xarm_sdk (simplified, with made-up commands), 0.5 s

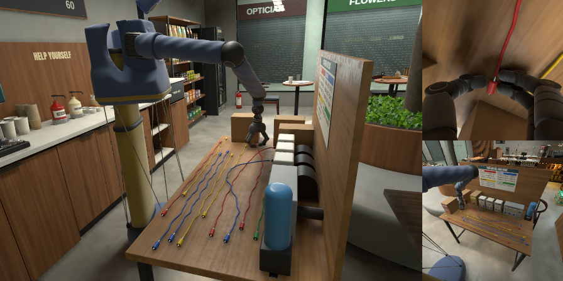R 762 -117 2, 0 6 -100, -98 -21 -1, 19, tips 0 -22 158, 15 20 159, -15 20 160. Base. Camera 543 -1743 637, -5 94 -34, 100 4 -5
arm.set_servo_cartesian([762.1, -117.4, 2.0, -179.3, 3.5, -77.8])
arm.set_gripper_position(107)
arm.move_thumb(0.0, -21.6, 158.4)
arm.move_index(15.2, 20.0, 158.8)
arm.move_middle(-15.2, 20.1, 160.0)
base.move(0.0, 0.0, 0.0)

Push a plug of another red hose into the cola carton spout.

arm.set_servo_cartesian([762.3, -117.1, -1.1, -179.3, 3.6, -77.8])
arm.set_gripper_position(50)
arm.move_thumb(0.0, -16.1, 158.2)
arm.move_index(15.2, 15.0, 159.7)
arm.move_middle(-15.2, 13.6, 160.1)
